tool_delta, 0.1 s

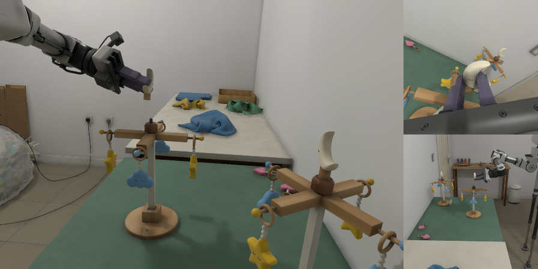R -128 93 655, 91 30 -28, 2 -72 -69, 21. Base. Camera 456, 1 30 95, 100 -5 0

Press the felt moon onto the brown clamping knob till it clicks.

R486492514496505510479 B500500500
